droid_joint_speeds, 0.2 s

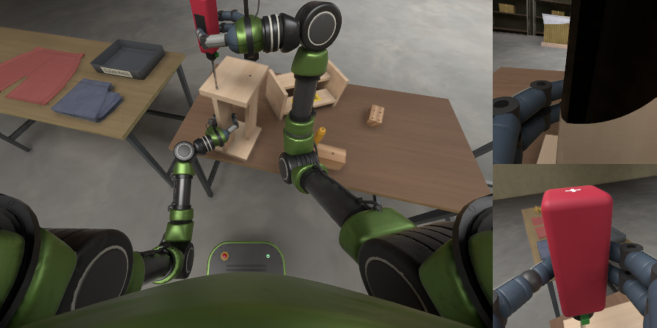R joints -12 45 118 81 -95 79, 569 88 499, 58 80 -15, 81 -58 1, 35, tips 0 -23 142, 12 29 147, -12 29 148. L joints -1 -1 112 79 -62 24, 632 72 169, 94 -35 0, -35 -94 2, 11, tips 0 19 144, 12 -9 145, -12 -10 145. Torso joints 512. Base. Head 0 60. Camera 97 0 701, 50 0 -87, 0 -100 0

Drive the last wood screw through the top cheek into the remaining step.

[0.00, -0.01, 0.00, 0.00, 0.00, 0.00, 0.85, 0.000, 0.000, 0.000, 0.000, 0.000, 0.000, 0.000, 0.000, 0.000, 0.00, 0.00, 0.00, 0.00, 0.00, 0.00, 1.00, 0.000, 0.000, 0.000, 0.000, 0.000, 0.000, 0.000, 0.000, 0.000, 0.000, 0.000, 0.000, 0.00, 0.00, 0.00]
